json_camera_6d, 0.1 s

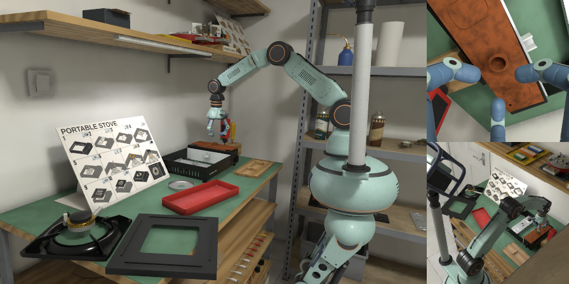R 9 -34 1504, -4 97 22, -100 -3 -5, 42, tips 0 -29 132, 25 14 132, -25 15 132. Base. Camera 443, 4 -98 -22
{"arm": {"position": [0.009, -0.034, 1.504], "rotation": [0.039, 0.225, -0.973, -0.999, -0.028, -0.046], "gripper": 0.042, "thumb": [0.000, -0.029, 0.132], "index": [0.025, 0.014, 0.132], "middle": [-0.025, 0.015, 0.132]}, "base": [0.000, 0.000, 0.000]}

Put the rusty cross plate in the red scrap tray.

{"arm": {"position": [0.007, -0.003, 1.510], "rotation": [0.008, 0.223, -0.975, -0.999, -0.033, -0.016], "gripper": 0.042, "thumb": [0.000, -0.029, 0.132], "index": [0.025, 0.015, 0.132], "middle": [-0.026, 0.015, 0.132]}, "base": [0.000, 0.000, 0.000]}
